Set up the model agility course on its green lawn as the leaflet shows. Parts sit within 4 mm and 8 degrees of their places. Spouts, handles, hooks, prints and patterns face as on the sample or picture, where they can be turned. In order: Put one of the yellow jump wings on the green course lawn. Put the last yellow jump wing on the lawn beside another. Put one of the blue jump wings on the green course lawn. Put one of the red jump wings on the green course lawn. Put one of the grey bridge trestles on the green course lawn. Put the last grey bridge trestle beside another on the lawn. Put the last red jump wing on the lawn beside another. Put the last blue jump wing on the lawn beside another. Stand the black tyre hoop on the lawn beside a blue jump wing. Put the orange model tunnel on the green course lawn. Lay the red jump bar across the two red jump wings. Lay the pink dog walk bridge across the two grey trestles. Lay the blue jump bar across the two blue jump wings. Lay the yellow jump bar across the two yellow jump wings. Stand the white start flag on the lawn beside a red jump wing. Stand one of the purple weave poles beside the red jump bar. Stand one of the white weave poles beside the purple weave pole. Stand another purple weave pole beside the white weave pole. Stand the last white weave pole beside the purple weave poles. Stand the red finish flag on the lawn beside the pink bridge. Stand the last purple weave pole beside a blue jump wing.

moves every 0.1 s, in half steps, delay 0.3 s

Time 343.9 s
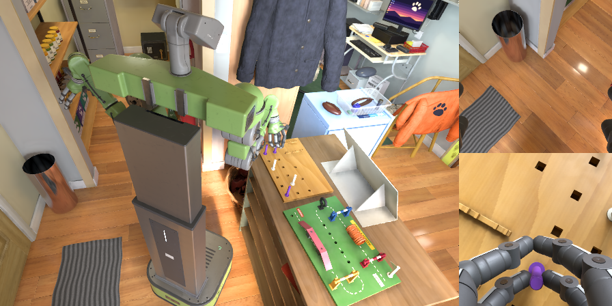C545 R586755526530591471430500428000t518492646i518505646m482512647r482489647e538706473 L326697534459587528557500582126t518574647i518426647m482426647r482574647e401694487

R524436449
R539450421
R548470402500500500500
R553482395
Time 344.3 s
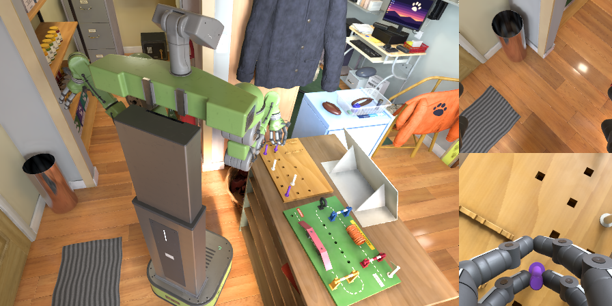C545 R587748524530591471430500428000t518492646i518505646m482512647r482489647e538703472 L326697534459587528557500582126t518574647i518426647m482426647r482574647e401694487

R553484397498498500500
R553484397
R551484397
R547484394
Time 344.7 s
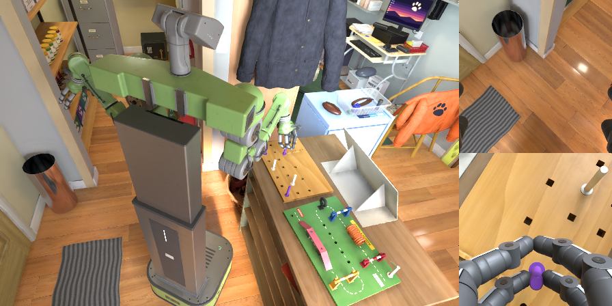C545 R596740506530591472431501428000t518492646i518505646m482512647r482489647e538702460 L326697534459587528557500582126t518574647i518426647m482426647r482574647e401694487

R546482392498498500500
R543484394
R544484392
R543484394
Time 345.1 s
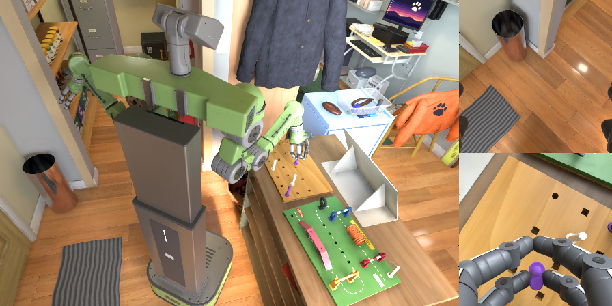C545 R606737485530591472431500427000t518492646i518505646m482512647r482489647e537703449 L326697534459587528557500582126t518574647i518426647m482426647r482574647e401694487

R541482393498498500500
R539484393t500502499
R539482393
R537482393500500498500
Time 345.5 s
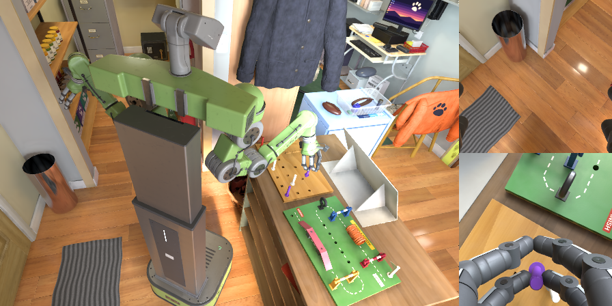C545 R616733463530591472432500427000t518492646i518505646m482512647r482489647e537704441 L326697534459587528557500582126t518574647i518426647m482426647r482574647e401694487

R536482390500498498500
R534484390
R532484392
R532482392
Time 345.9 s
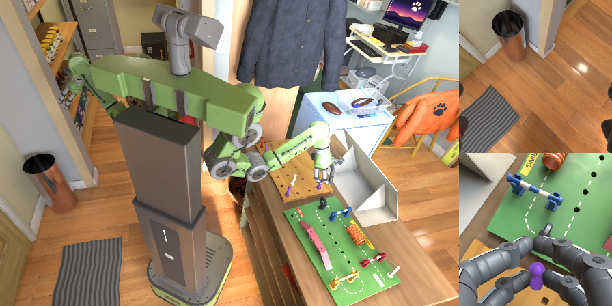C545 R624730440531591472433500426000t518492646i518505646m482512647r482489647e538704436 L326697534459587528557500582126t518574647i518426647m482426647r482574647e401694487

R530482389498498500500
R530482389
R528484391
R526484391
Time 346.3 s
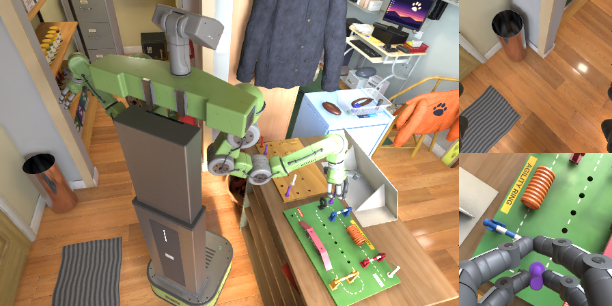C545 R631726418531591473434500425000t518492646i518505646m482512647r482489647e543703431 L326697534459587528557500582126t518574647i518426647m482426647r482574647e401694487

R524484390498498498500
R522494388
R521508392
R519538406e518498464 Le500502500
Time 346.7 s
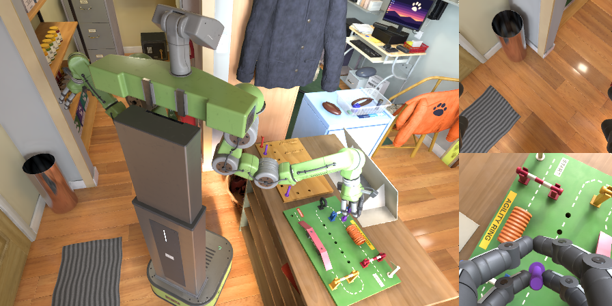C545 R637723395531591473434500425000t518492646i518505646m482512647r482489647e550700424 L326697534459587528557500582126t518574647i518426647m482426647r482574647e401694487

R516568424498498500500
R510594453
R503602478
R501592496500500498500
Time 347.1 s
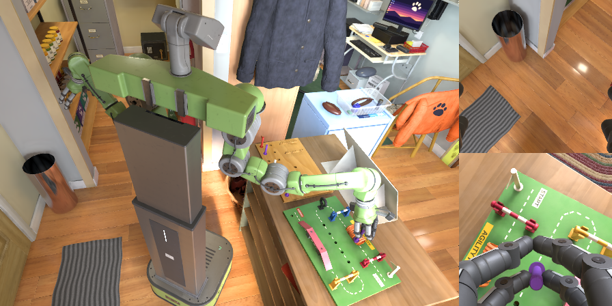C545 R642725372532591473435500424000t518492646i518505646m482512647r482489647e556698415 L327697534459587528557500582126t518574647i518426647m482426647r482574647e401694487

R499570504
R499538504
hold
R500500502
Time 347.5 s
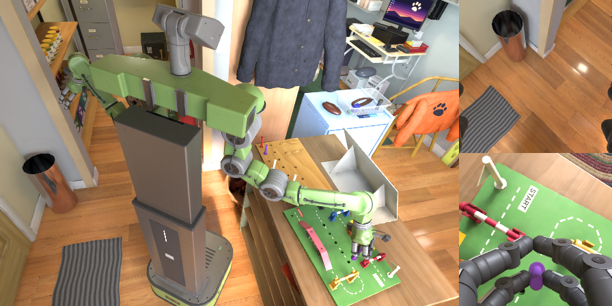C545 R643744365532591473436500423000t518492646i518505646m482512647r482489647e555704413 L327697534459587528557500582126t518574647i518426647m482426647r482574647e401694487

hold
hold
hold
R498500502
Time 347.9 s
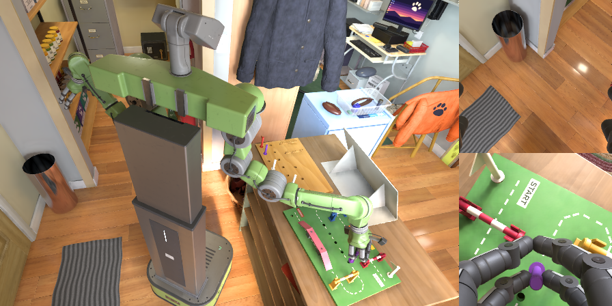C545 R643749366532591473436500423000t518492646i518505646m482512647r482489647e554706414 L327697534459587528557500582126t518574647i518426647m482426647r482574647e401694487

hold
R498498502
hold
hold
hold
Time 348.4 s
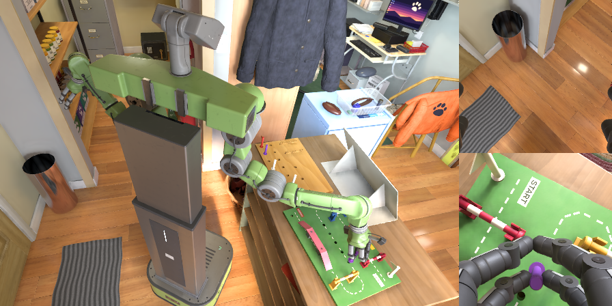C545 R643749366532591473436500423000t518492646i518505646m482512647r482489647e554707414 L327697534459587528557500582126t518574647i518426647m482426647r482574647e401694487

R500506500
R502514500
R502518502
R500518500
hold
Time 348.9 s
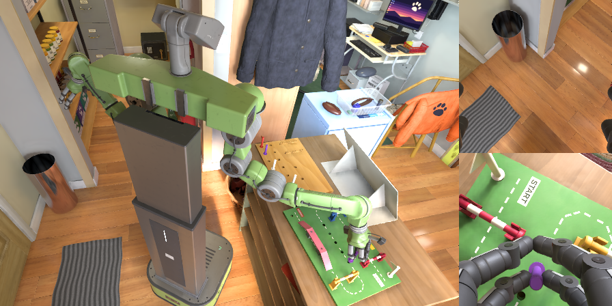C545 R643750366532591473436500423000t518492646i518505646m482512647r482489647e554707414 L327697534459587528557500582126t518574647i518426647m482426647r482574647e401694487

hold
hold
R500502500
Rt500499499i500501499m500497498r500503498
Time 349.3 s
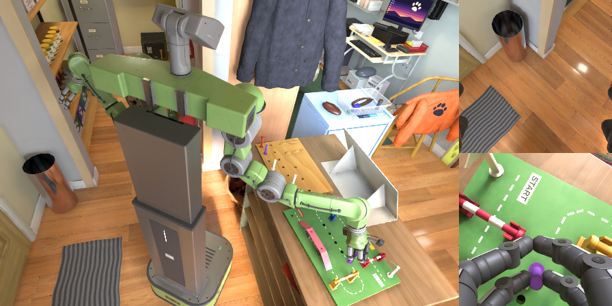C545 R643753366532591473436500423000t518492646i518505646m482513647r482489647e554708414 L327697534459587528557500582126t518574647i518426647m482426647r482574647e401694487

Rt500494500i500508500m500501499r500498499
Rt500491501i500512501m500504500r500495500
Rt500493501m500504501r500494501
Rr500496500
Rm500502500r500498500
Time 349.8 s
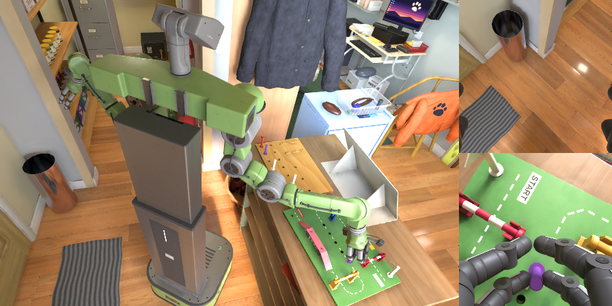C545 R643753366532591473436500423005t518488646i518509646m482514646r482487646e554708414 L326697534459587528557500582126t518574647i518426647m482426647r482574647e401694487

hold
R498496500
R498482500
R500468500
R500462500
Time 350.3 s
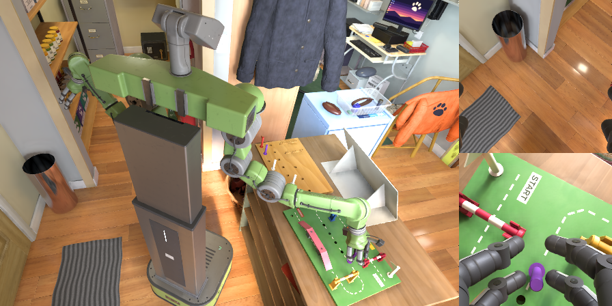C545 R643753366532591473436500423018t518483647i518517647m482517647r482483646e554708414 L327697534459587528557500582126t518574647i518426647m482426647r482574647e401694487

R498466500
R498478500
hold
hold
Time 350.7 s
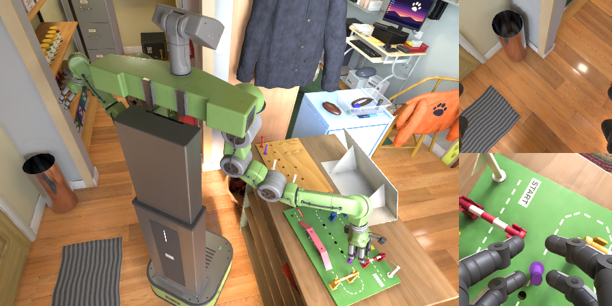C545 R643748366532591473436500423018t518483647i518517647m482517646r482483646e554706414 L327697534459587528557500582126t518574647i518426647m482426647r482574647e401694487

Rt500503500i500496500m500498500r500503500
Rt500506500i500494500m500495500r500505500
Ri500494500
Rt500506500i500494500m500495500r500505500
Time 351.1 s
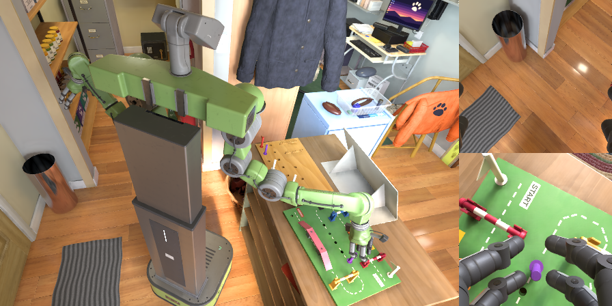C545 R643745366532591473436500423018t518483647i518517647m482517646r482483646e554705414 L327697534459587528557500582126t518574647i518426647m482426647r482574647e401694487

Rt500506500i500494500m500495500r500505500
Rt500506500i500494500m500495500r500505500
R500502500t500505500i500495499m500495500r500505500
R500512498m500495500r500505500
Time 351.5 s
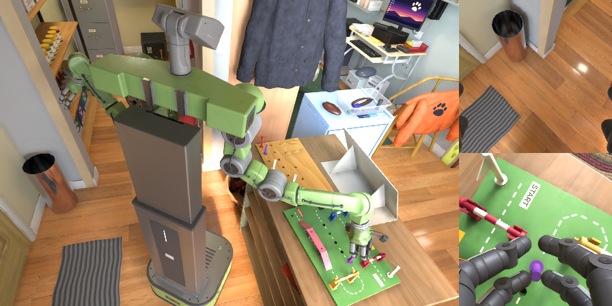C545 R643745366532591473436500423003t518490647i518510647m482512647r482489647e554705414 L327697534459587528557500582126t518574647i518426647m482426647r482574647e401694487

R500520498t500503499i500495498m500497499r500503499
R500526498t500505497i500491496m500495497r500505497
R500530500
R500524500t500505498i500492497m500495498r500505498
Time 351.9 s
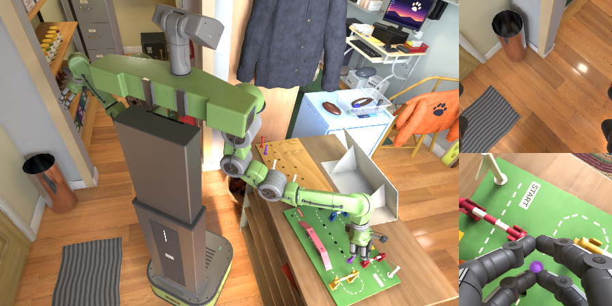C545 R643746366533591473436500423000t518494648i518507648m482508647r482493647e554706414 L326697534459587528557500582126t518574647i518426647m482426647r482574647e401694487

Ri500492497
hold
hold
R500504500t500504498i500493497
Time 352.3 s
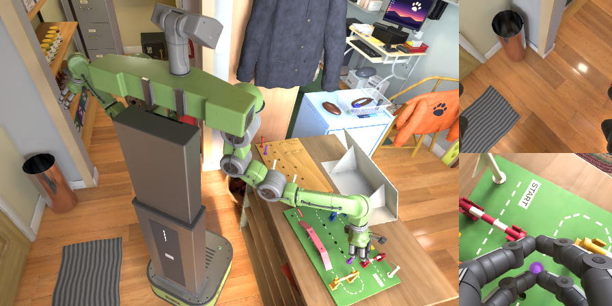C545 R643748366533590473436500423000t518494647i518506647m482508646r482493646e554706414 L326697534459587528557500582126t518574647i518426647m482426647r482574647e401694487

R500484500
R502456500
R497432508i500494497
R480434535498496498500t500499498i500498498m500500499r500500499
R465450565497494495500t500491499i500507499m500506500r500493500
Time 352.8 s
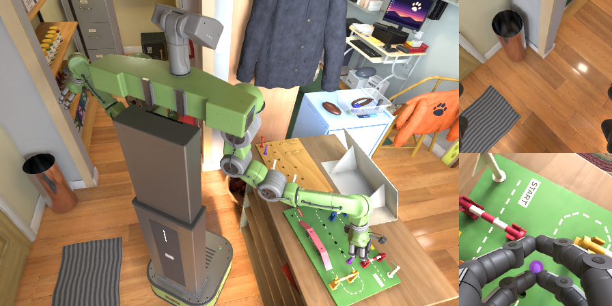C545 R643747366532591473436500423000t518494647i518506647m482507646r482493646e554706414 L326697534459587528557500582126t518574647i518426647m482426647r482574647e401694487

R459474589495492495500t500487500i500513500m500511501r500488501
R464496600495490495500m500510501r500489501
R475508605497488495500
R487510607497488493500
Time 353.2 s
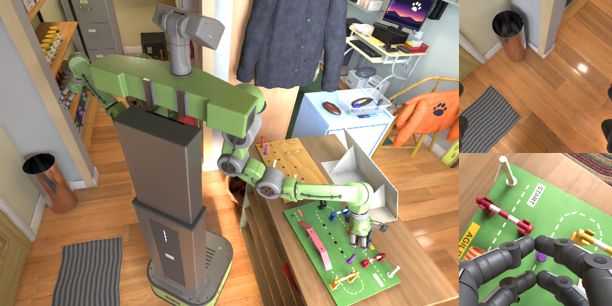C545 R640735373535590473438500422000t518491646i518507646m482508646r482492646e551704417 L327697533459587528557500582126t518574647i518426647m482426647r482574647e401694487

R499510607497490493500
R507510606497490493500
R513508605497490495500t500501500i500499500
R515508606497490495500
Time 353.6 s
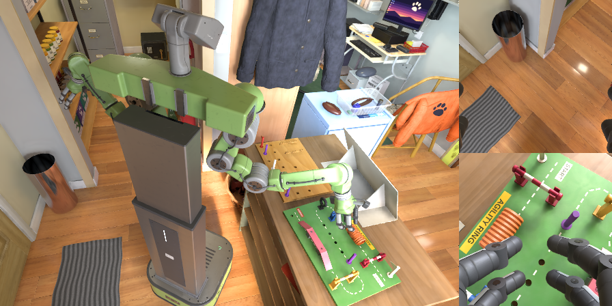C545 R634735394541587472444500417022t518481647i518519647m482518647r482482647e539709426 L326697534459587528557500582126t518574647i518426647m482426647r482574647e401694487

R520506604497492493500
R522506605499492494500
R515506606499492496500
R505504606499492496500
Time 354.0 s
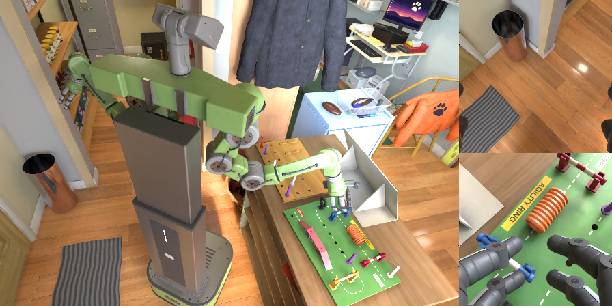C545 R637737417546584472449499414021t518481647i518519647m482518647r482481647e536710430 L326697534459587528557500582126t518574647i518426647m482426647r482574647e401694487

R491504606499492496500
R480504602499492496500
R470504600499494496500
R462504599501494496500
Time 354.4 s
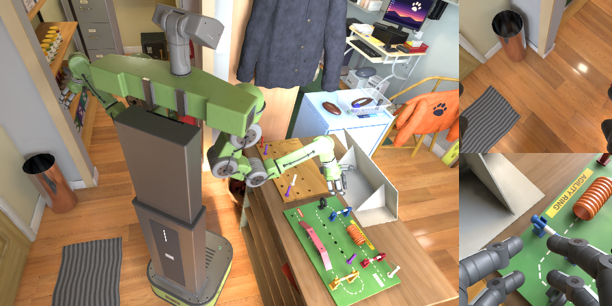C545 R640737439551582473454499411021t518482647i518518647m482518647r482481647e538711435 L327697534459587528557500582126t518574647i518426647m482426647r482574647e401694487

R454504596501494496500
R449504591499492496500
R443504588499492496500
R438504585499494496500
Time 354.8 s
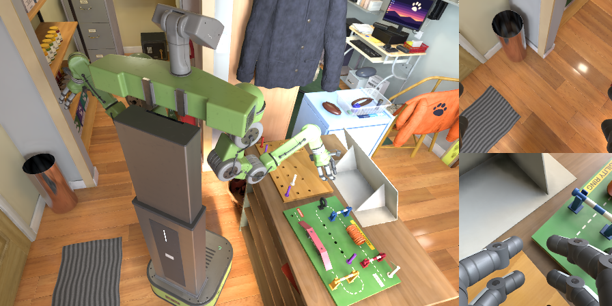C545 R634738461555580474458499409021t518482647i518518647m482518647r482481647e537711440 L326697534459587528557500582126t518574647i518426647m482426647r482574647e401694487

R430506580499494496500
R425506575499492496500
R419506566499492496500
R412504557499492496500
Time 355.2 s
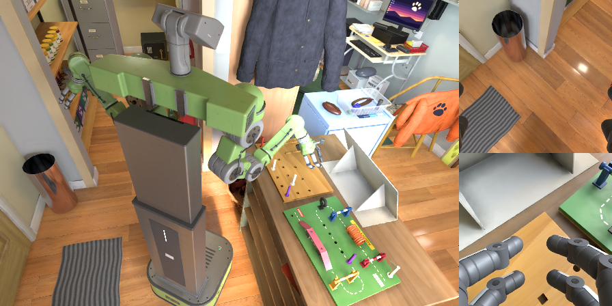C545 R622739480559577476463500407021t518482647i518518647m482518647r482481647e533712443 L326697534459587528557500582126t518574647i518426647m482426647r482574647e401694487

R405504539499492496500
R400506520499492494500
R397508496499492494500
R402510478499492496500
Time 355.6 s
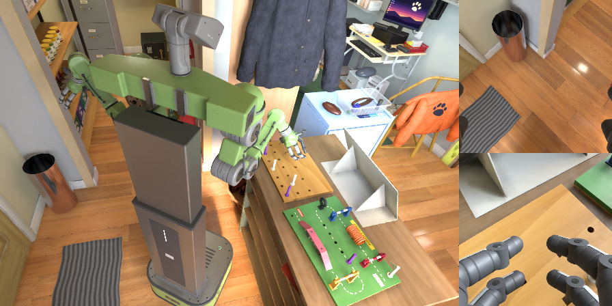C545 R605740495563574478468499405021t518482647i518518647m482518647r482481647e528712444 L326697534459587528557500582126t518574647i518426647m482426647r482574647e401694487

R431522477498494498500
R462532482
R485526490500498500500
hold
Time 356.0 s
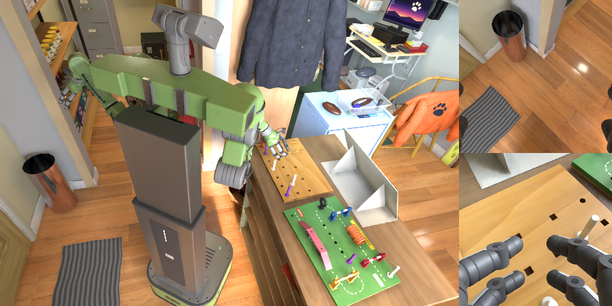C545 R584742496568571482474500403021t518482647i518518647m482518647r482481647e521713435 L326697534459587528557500582126t518574647i518426647m482426647r482574647e401694487

hold
R502500498
R502502498
R504514499500502500500
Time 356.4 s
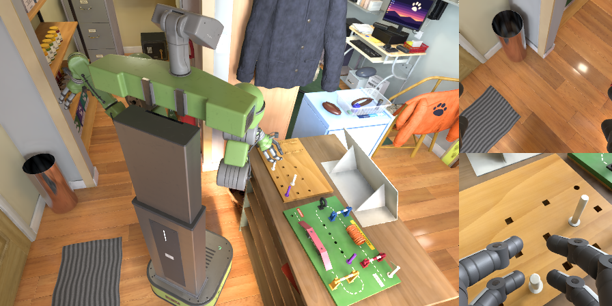C545 R578746494569570483476500403021t518482647i518518647m482518647r482481647e520714431 L326697534459587528557500582126t518574647i518426647m482426647r482574647e401694487

R506528501500502502500
R504538501
R502538498
R502524498
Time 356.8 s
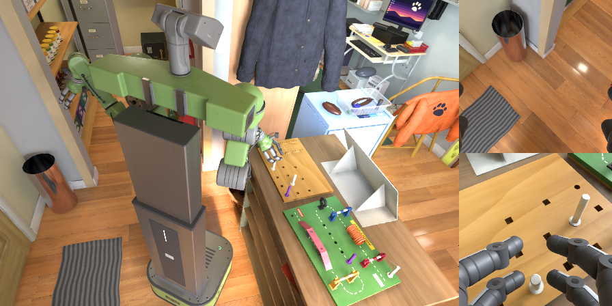C545 R579747494569570482475500403021t518482647i518518647m482518647r482481647e520714431 L326697534459587528557500582126t518574647i518426647m482426647r482574647e401694487

hold
hold
Rt500503500i500496500m500497500r500503500
Rt500505500i500494500m500494500r500506500
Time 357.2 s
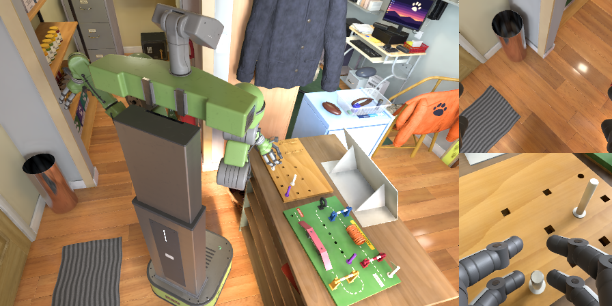C545 R579754495568571482475499403021t518482647i518518647m482518647r482481647e520716431 L326697534459587528557500582126t518574647i518426647m482426647r482574647e401694487

Rt500505500i500494500
Rt500505500i500494500m500494500r500506500
Rt500505500i500494500m500494500r500506500
Rt500505500i500494500m500499500r500501500
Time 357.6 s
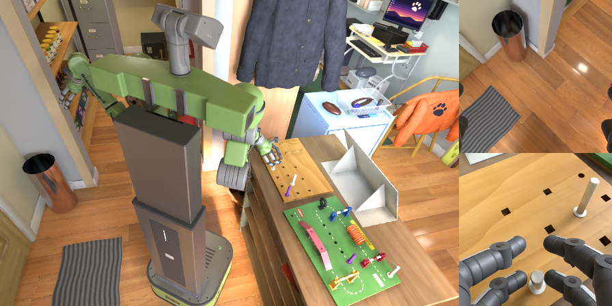C545 R579754495568571482475500403013t518485647i518514647m482515647r482485647e520716431 L326697534459587528557500582126t518574647i518426647m482426647r482574647e401694487

Rt500505500i500494499
Rt500505500
Rt500502498i500495497m500491497r500509497
Rt500502498
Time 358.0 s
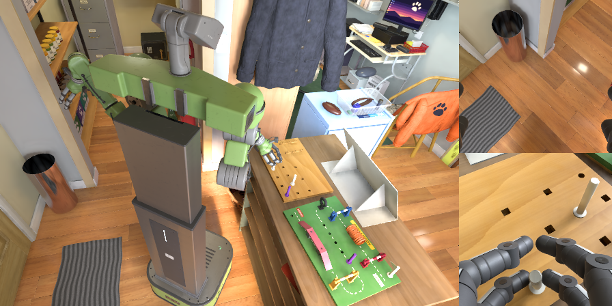C545 R579754495568571482475500403000t518492647i518508647m482513648r482487648e520716431 L326697534459587528557500582126t518574647i518426647m482426647r482574647e401694487

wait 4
R501500496
R503500496
R503500496
hold
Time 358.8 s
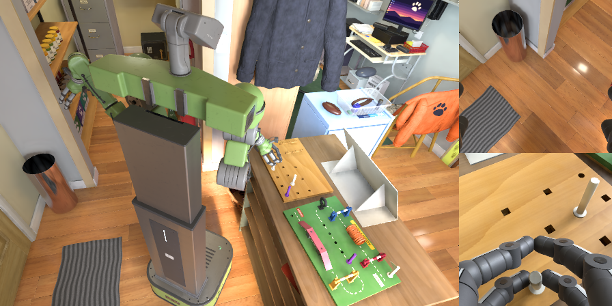C545 R579754495568571482475500403000t518493646i518506646m482512647r482488647e520716431 L326697534459587528557500582126t518574647i518426647m482426647r482574647e401694487

hold
R500496498
R502480498
R508462499500502500500
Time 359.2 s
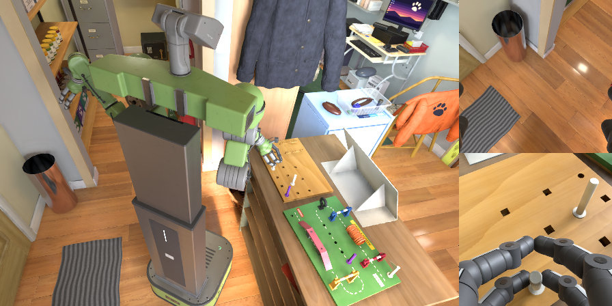C545 R579754494568571482475500403000t518493646i518506646m482512647r482488647e520716431 L326697534459587528557500582126t518574647i518426647m482426647r482574647e401694487

R536454502500506500500
R566456503500512500500
R591464498500516498500
R603474490500518498500
